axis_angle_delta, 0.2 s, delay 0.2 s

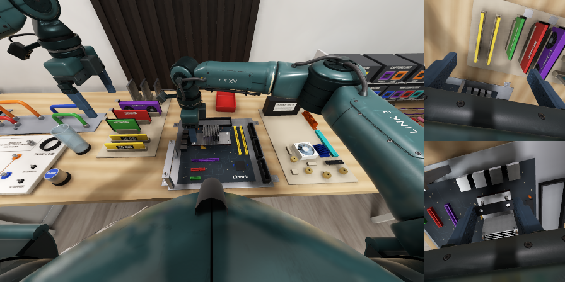R 455 63 61, 0 0 -100, 100 3 0, 57. L 460 317 192, 0 0 -100, 100 3 0, 110. Base. Head 0 50. Camera 106 0 428, 64 0 -77, 0 -100 0

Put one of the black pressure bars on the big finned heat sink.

right position: 0.0 0.1 -0.6; rotation: 0.62 -0.79 -0.01 0.2; gripper: 5.2
left position: 0.0 0.0 0.0
base: 0.0 0.0 0.0
